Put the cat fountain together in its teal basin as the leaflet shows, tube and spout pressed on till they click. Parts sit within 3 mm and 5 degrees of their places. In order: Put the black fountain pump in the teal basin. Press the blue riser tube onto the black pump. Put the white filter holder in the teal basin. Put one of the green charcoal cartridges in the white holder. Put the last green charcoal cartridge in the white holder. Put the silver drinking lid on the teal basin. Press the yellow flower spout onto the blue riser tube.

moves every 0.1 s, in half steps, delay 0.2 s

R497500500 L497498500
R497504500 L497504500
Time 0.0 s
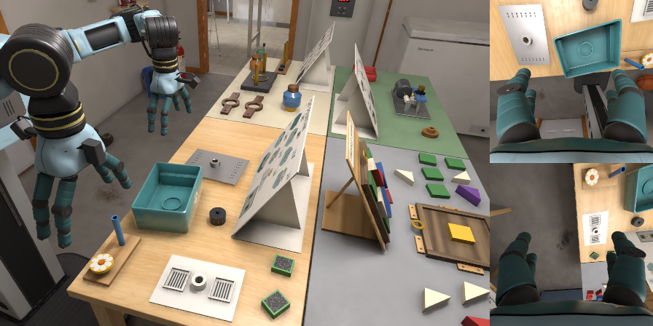C536 R442589340500600500537500593112t519434631i519566631m481566631r481434631e368546323 L454607444500600500463500407112t519566631i519434631m481434631r481566631e421564512

R497518500e503520503 L497518500e501518499
R497536500e501538501 L497538500e503538497
R497552500e503552500 L499552499e503552497
R497556500e503556500 L499554499e503554497
R497548500e503554503 L499546499e501550496
R496530499e502538504 L497530500e500536497
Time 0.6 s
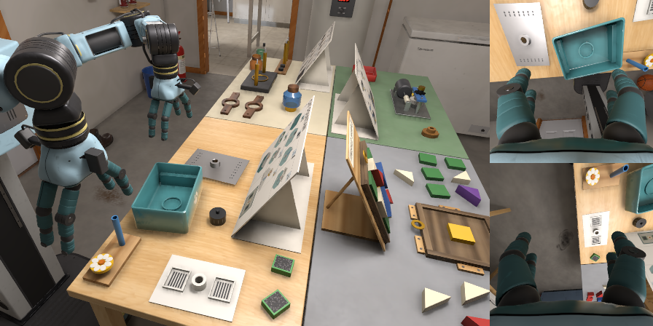C536 R442593340500600500537500593112t519434631i519566631m481566631r481434631e368550323 L454612444500600500463500407112t519566631i519434631m481434631r481566631e421569512

hold
hold
hold
hold
hold
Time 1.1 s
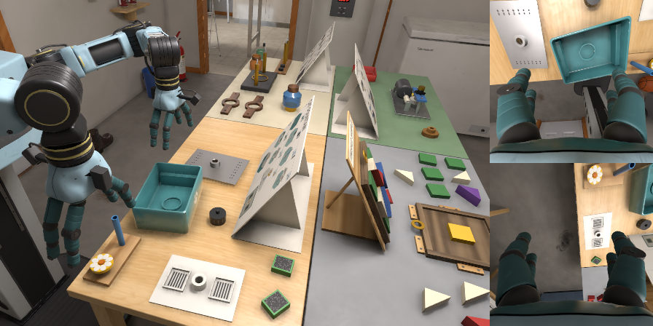C536 R442599340500600500537500593112t519434631i519566631m481566631r481434631e368557323 L454618444500600500463500407112t519566631i519434631m481434631r481566631e421575512

B502506503
B505518508
B509532513
B512543518
B513550522
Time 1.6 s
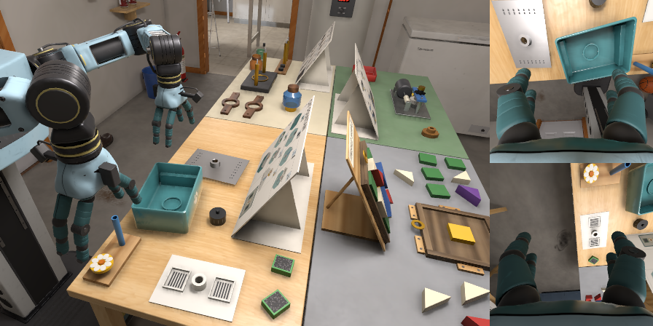C536 R446600345500600501535499594112t519434631i519566631m481566631r481434631e372557326 L456618449500600501465501406112t519566631i519434631m481434631r481566631e422575516

B514554524
B514554524
B513549521
B511541518
B508531514
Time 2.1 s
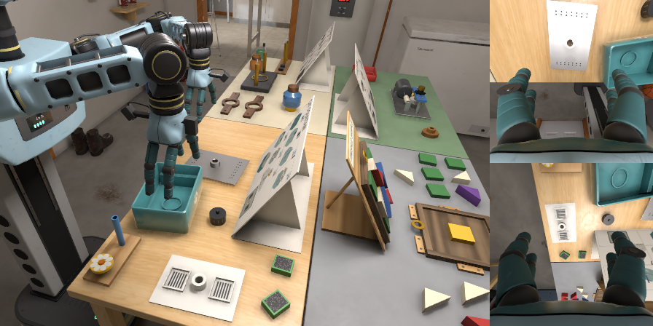C536 R470600381500600500527500596112t519434631i519566631m481566631r481434631e396557353 L471619485499600500473500404112t519566631i519434631m481434631r481566631e431575546

B505518508
hold
hold
hold
hold
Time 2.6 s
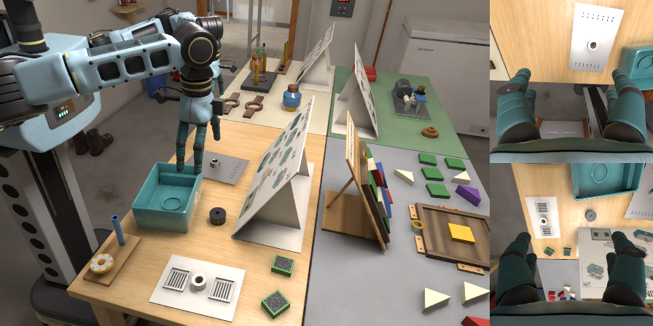C536 R478600395500600500524500597112t519434631i519566631m481566631r481434631e407557367 L476618500500600500476500403112t519566631i519434631m481434631r481566631e434575562

hold
hold
hold
hold
hold
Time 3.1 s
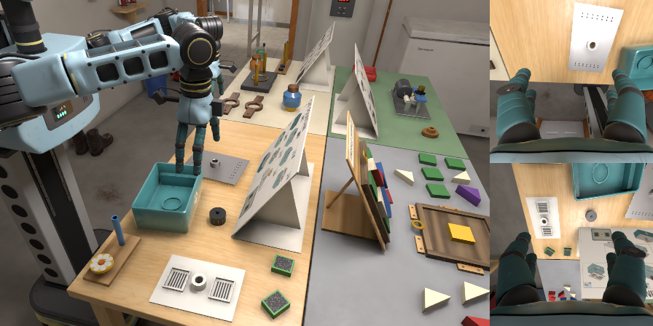C536 R478600395500600500524500597112t519434631i519566631m481566631r481434631e407557368 L476618500499600500476500403112t519566631i519434631m481434631r481566631e434575562

hold
hold
R499508504500486500500t500511500i500490500m500490500r500510500
R502520507500468500500t500512500i500488500m500488500r500512500
R502534513500448500500t500511500i500489500m500489500r500511500
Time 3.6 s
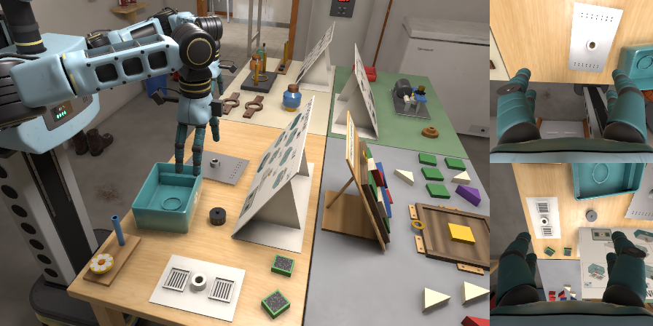C536 R478600395500600500524500597112t519435631i519565631m481565631r481435631e407557368 L476618499500600500476500403112t519566631i519434631m481434631r481566631e434575562

R505546515500430500500t500511499i500490499m500490499r500510499
R506554520500418500500t500511500i500489500m500489500r500511500
R506558522500410500500t500511500i500489500m500489500r500511500
R506558522500408500500t500505500i500489500m500489500r500511500
R505558524501406499500t500505500i500496500m500496500r500504500
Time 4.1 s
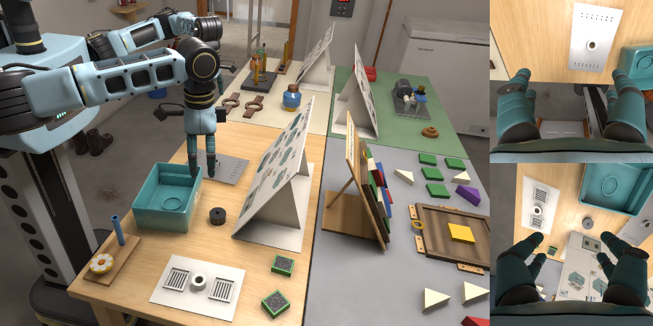C536 R479608398500600500483500598078t519454631i519548631m481548631r481452631e409561368 L476618499500600500476500403112t519566631i519434631m481434631r481566631e434575562

R505556524501406499500t500504500i500496500m500496500r500504500
R505556524501406499500t500503500i500496500m500496500r500504500
R508556524500406500500t500509499i500485498m500485498r500515498
R508554524500404500500t500503500i500496500m500496500r500504500
R506554522500404500500t500499500i500501500m500501500r500499500
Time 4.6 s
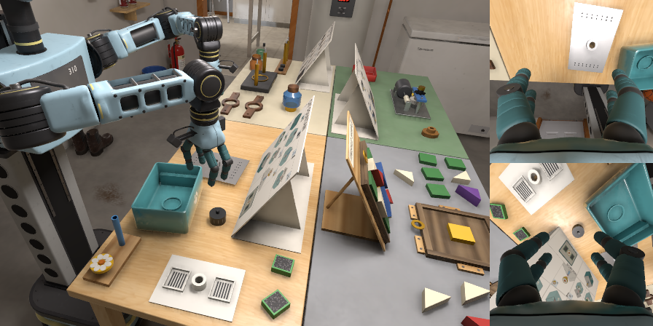C536 R481619403500600500427500568062t519461631i519539631m481539631r481461631e412567368 L476618499500600500476500403112t519566631i519434631m481434631r481566631e434575562

R505554524501404499500
R505552524501406499500
R505552524501406499500
R505552524500406497500
R505554524500404497500e516528518
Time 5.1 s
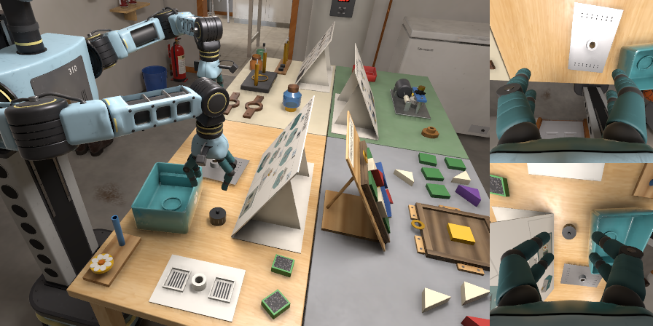C536 R483630407499600500400499509059t519462631i519537631m481537631r481463631e415573370 L476618499500600500476500403112t519566631i519434631m481434631r481566631e434575562

R505558524501404499500e515528519
R505560524500406500500
R505566524500412500500
R504572520500420500500
R502570515501438499500
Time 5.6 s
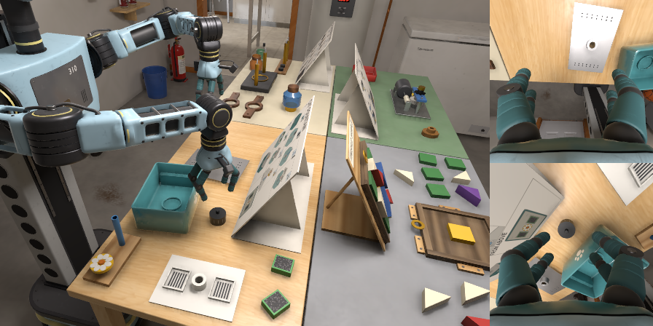C536 R485642412499600500416500446059t519462631i519537631m481537631r481463631e418579374 L476618499500600500476500403112t519566631i519434631m481434631r481566631e434575562

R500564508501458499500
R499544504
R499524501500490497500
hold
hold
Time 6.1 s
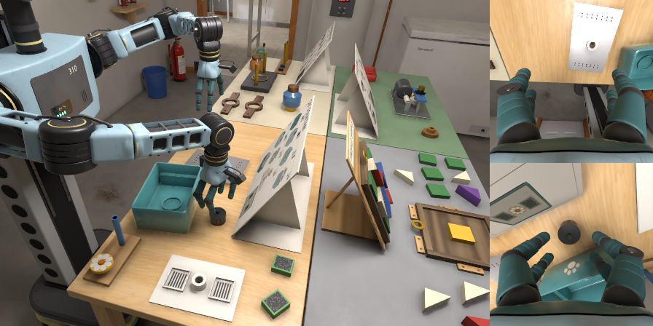C536 R485654415499600500439500420059t519462631i519537631m481537631r481463631e420586377 L476618499500600500476500403112t519566631i519434631m481434631r481566631e434575562

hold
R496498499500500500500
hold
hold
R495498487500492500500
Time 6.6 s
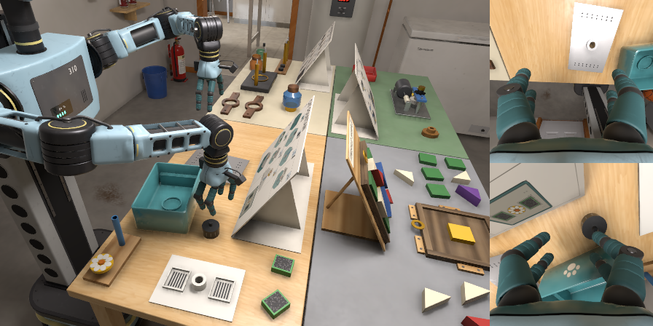C536 R485655415500600500440500420059t519462631i519537631m481537631r481463631e420586377 L476618499500600500476500403112t519566631i519434631m481434631r481566631e434575562

R492498473500482500500
R487498458500470500500
R481498450500464500500
R480498451500466500500
R480498460500472500500
R486498474500482500500
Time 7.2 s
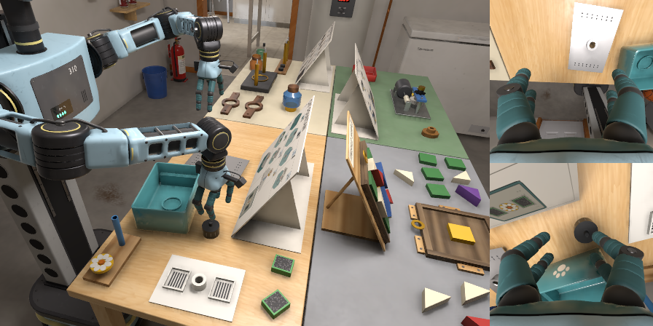C536 R484655410500600500451500413059t519462631i519537631m481537631r481463631e418586372 L476618499500600500476500403112t519566631i519434631m481434631r481566631e434575562

hold
hold
hold
hold
hold
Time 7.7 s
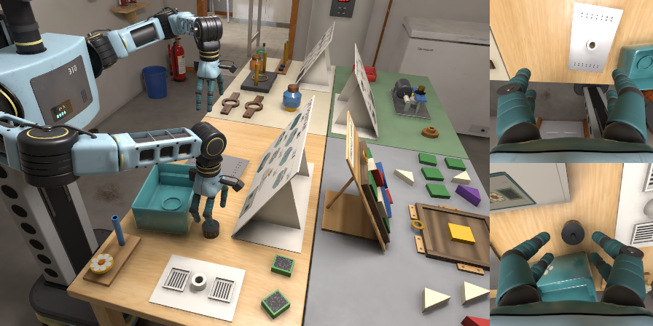C536 R482655405500600500463500407059t519462631i519537631m481537631r481463631e416586368 L476618499500600500476500403112t519566631i519434631m481434631r481566631e434575562

hold
R496498499
hold
R496498499
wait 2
R497520497t500505500i500495500m500495500r500505500
R497542494
R497564494t500505500i500495500m500495500r500505500
R498572496500498500500t500505500i500495500m500495500r500505500
R497564497t500505500i500495500m500495500r500505500
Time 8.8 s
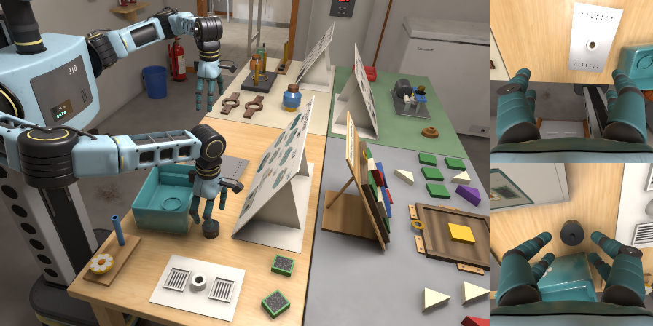C536 R482657405500600500463500407053t519465631i519534631m481534631r481466631e416587368 L476618499500600500476500403112t519566631i519434631m481434631r481566631e434575562

R497548500t500505500i500495500m500495500r500505500
R499528499t500505500i500495500m500495500r500505500
Rt500505500i500495500m500495500r500505500
Rt500505500i500495500m500495500r500505500
Rt500505500i500494500m500494500r500506500
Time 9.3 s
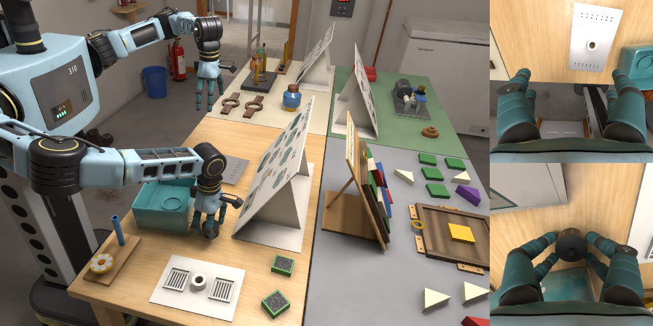C536 R482668404500600500464500407040t519473631i519528631m481528631r481472631e417592369 L476618499500600500476500403112t519566631i519434631m481434631r481566631e434575562

Rt500500499i500498500m500498500r500505500
Rt500504499i500494498m500494498r500506498
Rt500512496i500482494m500483494r500517494
Rt500518494i500474489m500474489r500525489
R497494500t500514496i500479493m500479493r500520493
R497476500
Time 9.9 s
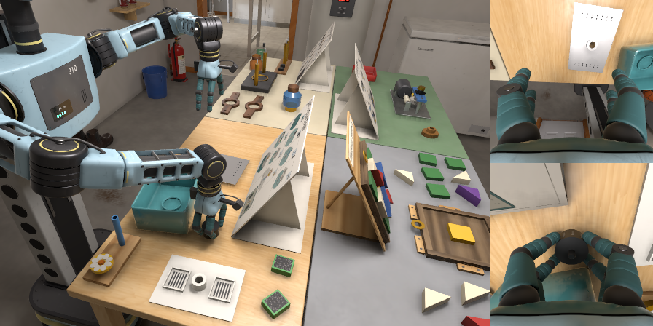C536 R482669404500600500464500407030t519477630i519523631m481523631r481478631e417593369 L476618499500600500476500403112t519566631i519434631m481434631r481566631e434575562

R497452500i500480493m500480493
R499420501
R499394507
R491380522t499514495i500477491m500477491r500522491
R476380538t499516494i500474489m500474489r500525490e496438502
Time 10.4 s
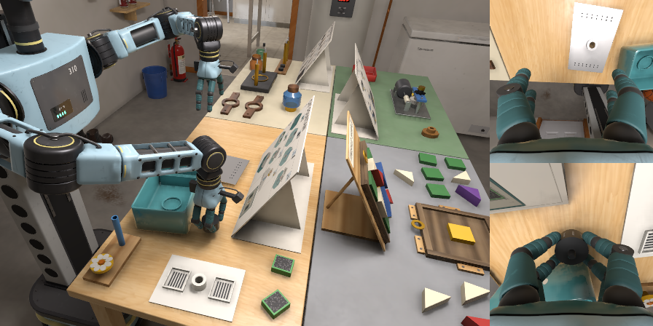C536 R482661404500600500464500407029t519478630i519523631m481523631r481478631e416590368 L476618499500600500476500403112t519566631i519434631m481434631r481566631e434575562

R450404557501502501500t500518493i500471488m500472488r500527488
R422432572500504503500
R401462580
R390482580500504503500t499517494m500472488
R388496576500504503500
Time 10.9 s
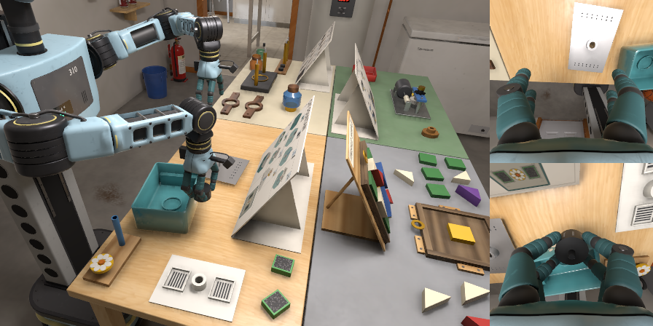C536 R474642414500600500462500407028t520479630i519522631m481522631r481479630e414579367 L476618499499600500476500403112t519566631i519434631m481434631r481566631e434576562

R394504568500504503500
R411512554
R431516539501504501500
R456514524501502501500
hold
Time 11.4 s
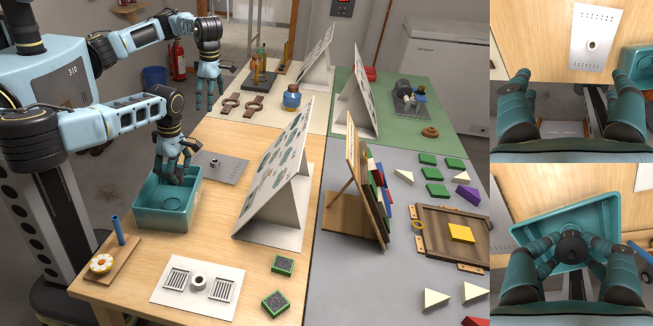C536 R455642428500600499460499408028t519479630i519522631m481522631r481479630e413576365 L476618499500600500476500403112t519566631i519434631m481434631r481566631e434576562

hold
hold
hold
hold
R496520499
R496544499
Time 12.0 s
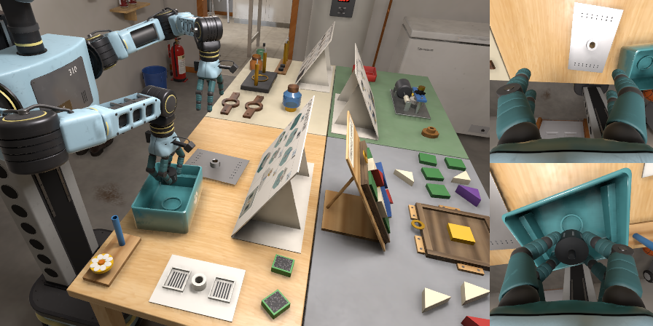C536 R451643430499600500460500408028t519479630i519522631m481522631r481479630e413576365 L476618499500600500476500403112t519566631i519434631m481434631r481566631e434576562

R496576499499500501500
R497598497
R497602497
R497592497
R496570499
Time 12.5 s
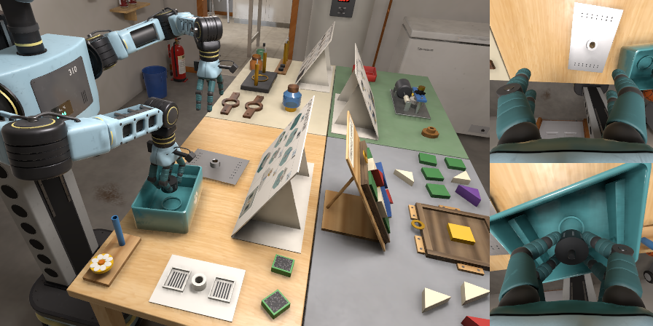C536 R450653430499600499460499408028t519479630i519522631m481522631r481479630e414581366 L476618499500600500476500403112t519566631i519434631m481434631r481566631e434576562

R497546500e506516508
R497526500
hold
hold
hold
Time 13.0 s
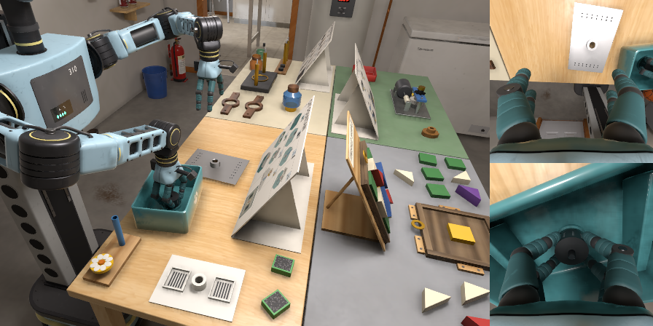C536 R450667430498600499460498409028t519479630i519522631m481522631r481479630e416587367 L476618499500600500476500403112t519566631i519434631m481434631r481566631e434575562

R499500499t499513496i501478492m501478492r501521492
R499498499t500504499i500492498m500492498r500507498
Rt500499500i500501500m500501500r500499500
R499494499t500497500i500503500m500503500r500497500
R499476499t500495500i500505500m500505500r500495500
R497452497t500492500i500507500m500507500r500492500
R494420495t499494501i500506500r500493500
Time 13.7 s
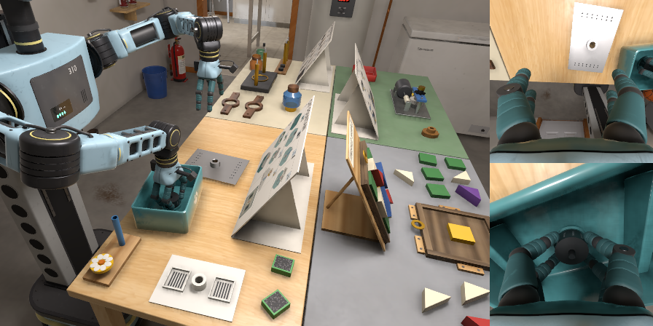C536 R451667430499600499460499408034t519476630i519525631m481525631r481476631e416587367 L476618499500600500476500403112t519566631i519434631m481434631r481566631e434575562

R488394489i500503500r500496500
R473388467m500501500
R454394441
R435414415500498500500
R420434398
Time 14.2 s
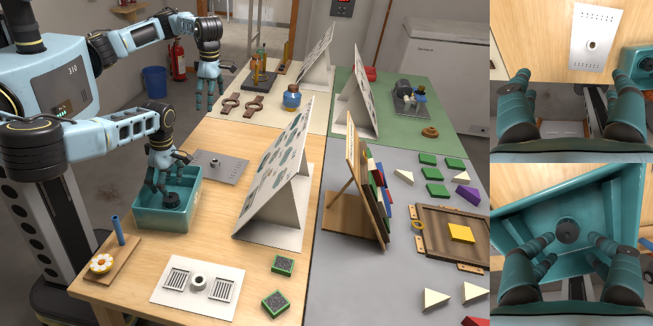C536 R448650427499600499460499409046t518469631i519531631m481531631r481469631e413580363 L476618499499600500476500403112t519566631i519434631m481434631r481566631e434575562

R411454387500496500500
R407470386
R408482390e368512421
R413492400500496503500e369520435
R425498419e385520453
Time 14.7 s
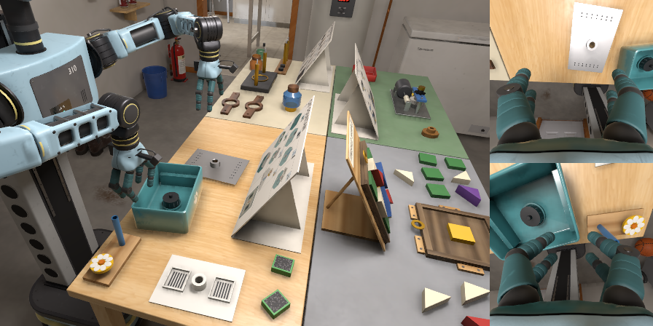C536 R433639407501600500461500408046t518469631i519531631m481531631r481469631e393576345 L476618499499600500476500403112t519566631i519434631m481434631r481566631e434575562

R441502437
R462502462
hold
hold
hold
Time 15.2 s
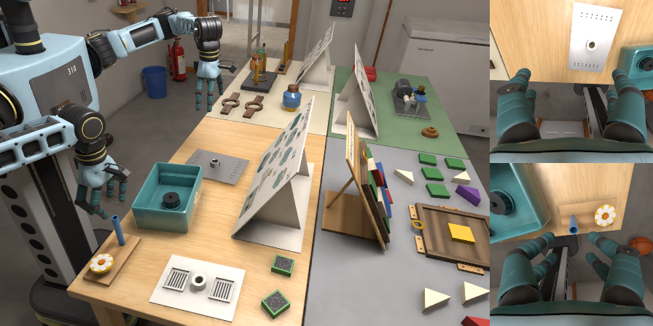C536 R421638393500600501463501407046t518469631i519531631m481531631r481469631e371580335 L476618499500600500476500403112t519566631i519434631m481434631r481566631e434575562

hold
R497516500t500505500i500495500m500495500r500504500
R497532500
R497550500t500505500i500495500m500495500r500505500
R499556501t500505500i500495500m500495500r500504500
R499550501t500505500i500495500m500495500r500504500
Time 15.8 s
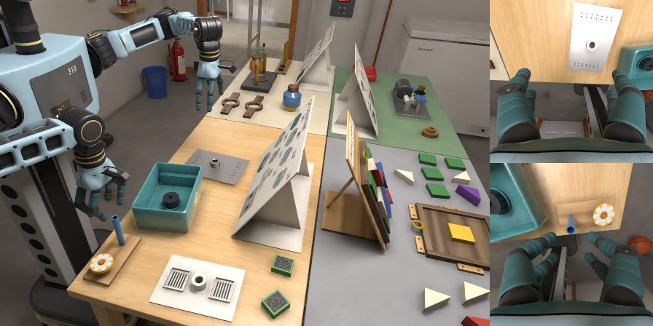C536 R420640392499600500463500407040t518472631i519528631m481528631r481471631e370580335 L476618499500600500476500403112t519566631i519434631m481434631r481566631e434575562

R497536500t500505500i500495500m500495500r500504500
R499520499500500497500t500505500i500495500m500495500r500504500
Rt500505500i500495500m500495500r500504500
Rt500505500i500495500m500495500r500504500
Rt500505500i500495500m500495500r500504500
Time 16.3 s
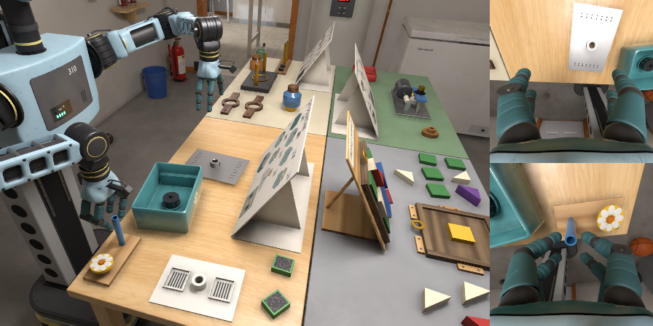C536 R420649392499600500463500407026t518480631i519521631m481521631r481477631e371583335 L476618499500600500476500403112t519566631i519434631m481434631r481566631e434575562

R499500501t500505500i500495500m500495500r500504500
Rt500505500i500495500m500495500r500498500
Rt500501500i500499500m500495500
Ri500500499m500495500
Ri500500499m500495500
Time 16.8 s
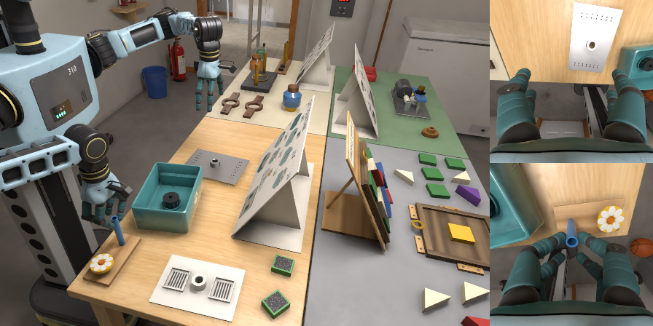C536 R421650392500600500463500407013t518486632i519515631m481514631r481482631e371583335 L476618499500600500476500403112t519566631i519434631m481434631r481566631e434575562

Rm500495500
Rm500495500
Rt500502499i500499500m500499500r500501500
Rt500506498i500493498m500495497r500507498
Rt500509496i500487495m500490494r500512496
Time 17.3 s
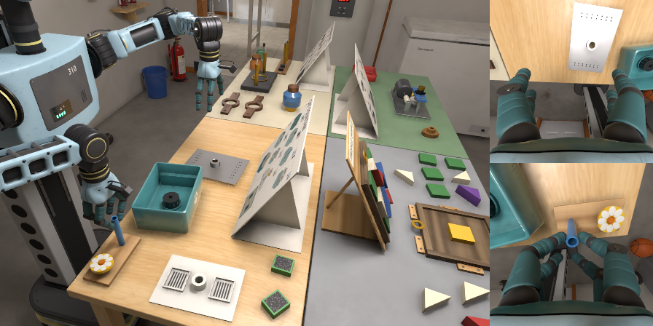C536 R421650392500600500463500407014t518486632i519516631m481507631r481479631e371583335 L476618499500600500476500403112t519566631i519434631m481434631r481566631e434575562

Rt500510496i500485494m500488494r500514496
Rm500492496r500509497
Ri500485494m500494497
Rr500506498
hold
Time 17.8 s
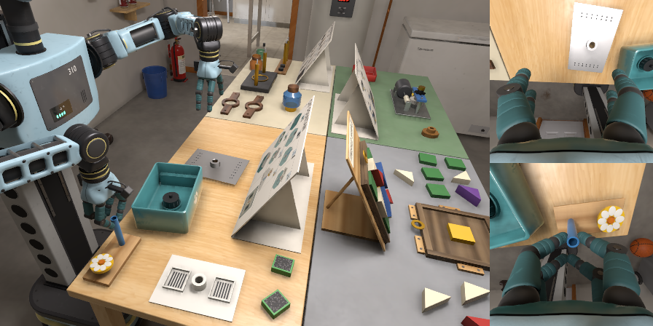C536 R421650392500600500463500407010t518489630i519515631m481500627r481488628e371583335 L476618499500600500476500403112t519566631i519434631m481434631r481566631e434575562

R497496500
R499476501
R499450504
R505418513
R512398528e529454513
R527394553
R544404579
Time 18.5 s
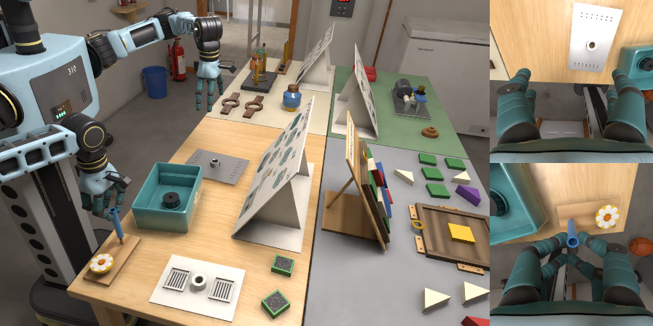C536 R421641393501600500463500407010t518489630i519515631m481500627r481488629e371582335 L476618499500600500476500403112t519566631i519434631m481434631r481566631e434575562

R559430601
R571458615
R577486623
R578508624e623480600
R574526618e605490598
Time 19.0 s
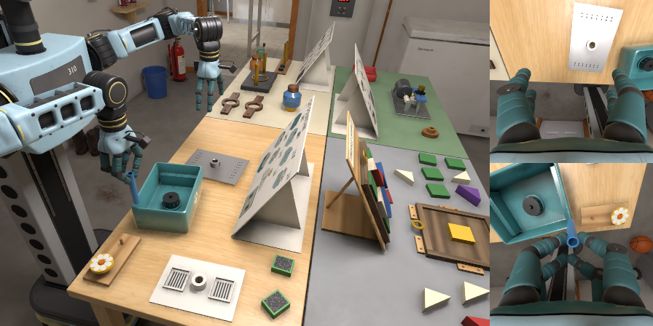C536 R432626410500600499463499407010t518489630i519515631m481500627r481488629e388571344 L476618499500600500476500403112t519566631i519434631m481434631r481566631e434575562

R565540604
R548548575
R529550546
R512536522
R503522508
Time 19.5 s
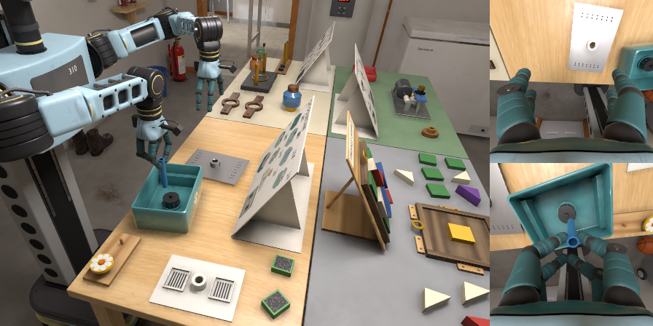C536 R445632430499600499463499407010t518489630i519515631m481500627r481488629e409569362 L476618499500600500476500403112t519566631i519434631m481434631r481566631e434575562

hold
hold
hold
hold
R499510499497500500500
R500522497494500500500
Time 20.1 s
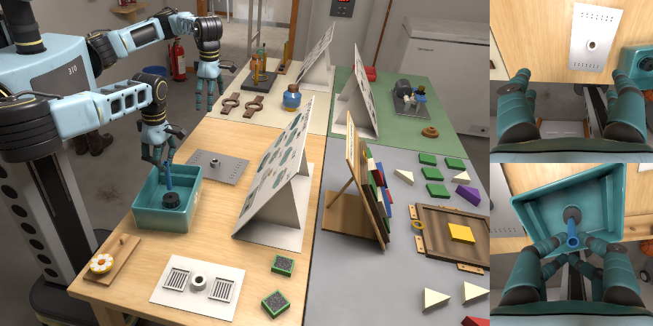C536 R446636432500600500463500407010t518489630i519515631m481500627r481488629e411571365 L476618499500600500476500403112t519566631i519434631m481434631r481566631e434575562

R499526499494500500500
R499526499
R499524499497500500500
R499522499
hold
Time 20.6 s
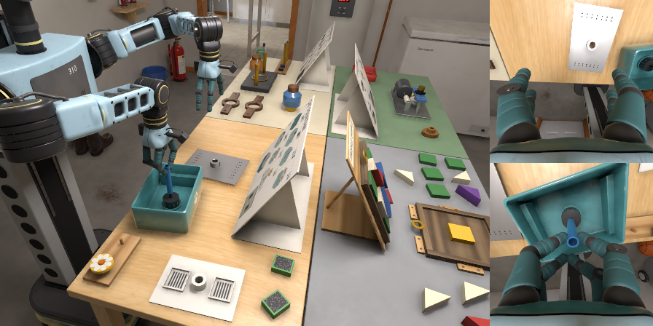C536 R446640432500600497463497407010t518489630i519515631m481500627r481488629e413572366 L476618499500600500476500403112t519566631i519434631m481434631r481566631e434575562

R497508500
hold
hold
hold
Rt500510496i500481491m500491495r500510496
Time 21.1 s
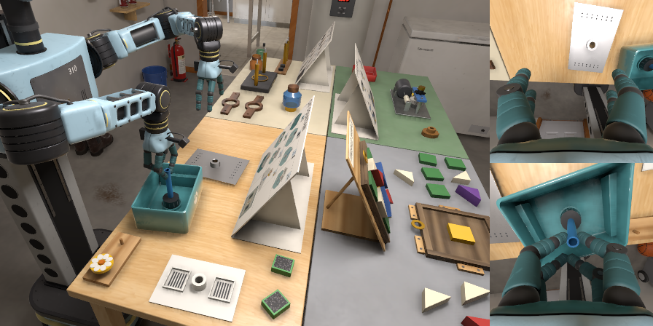C536 R446643432500600497463497407010t518489630i519515631m481500627r481488629e413573366 L476618499500600500476500403112t519566631i519434631m481434631r481566631e434575562

Rt500518491i500470483m500481487r500521489
Rt500522488i500465477m500476481r500527484
R499504499
R499508499i500465478m500476482
R499512499t501522488
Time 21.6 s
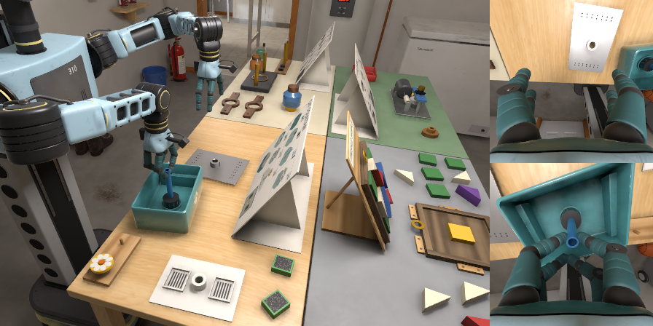C536 R446643432500600497463497407009t518489630i519514630m481499627r481489628e413573366 L476618499500600500476500403112t519566631i519434631m481434631r481566631e434575562

R497514497
R497516497
R497520497
R497524497
R497526497
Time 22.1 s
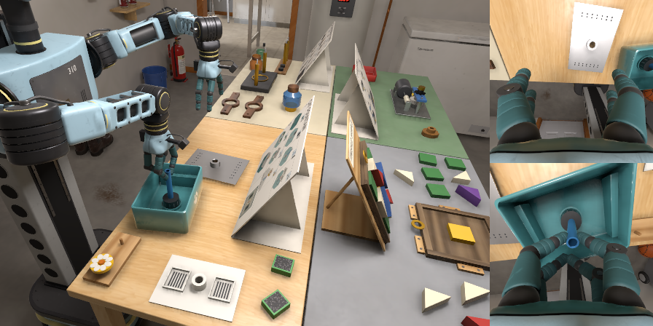C536 R446644432500600496463497407009t519489630i519514630m481498627r481489628e413574366 L475618499500600500476500403112t519566631i519434631m481434631r481566631e434575562

R499500499500500500500t499523488i500466479
hold
hold
hold
hold
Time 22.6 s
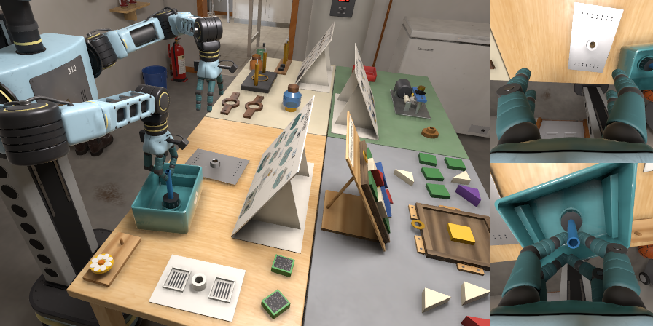C536 R447644432501600496463497407009t518490629i519515630m481498627r481489628e413574367 L476619499499600500476500403112t519566631i519434631m481434631r481566631e434575562

hold
R497504497500498503500t500515493i500475488m500484489r500518491
R497506497t500504499i500494498m500496498r500504498
R496504499t500498500i500501500m500502500r500498500
R497498497t500496500i500503500m500503500r500497500
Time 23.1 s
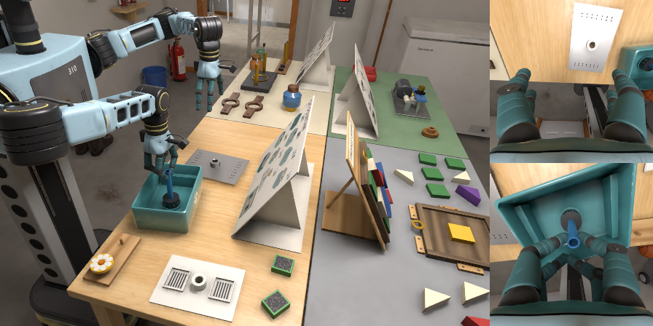C536 R447644432501600496463497407009t518490629i519515631m481499627r481488628e413574366 L476618499500600500476500403112t519566631i519434631m481434631r481566631e434575562

R500478494t500493500i500506500m500509501r500494500
R504452484t500478501i500520500m500528503r500480502
R514430458501498501500t500477501i500521500m500532504r500478502
R527426427501496501500i500514500m500526503r500483502
R539448394503494500500m500515501
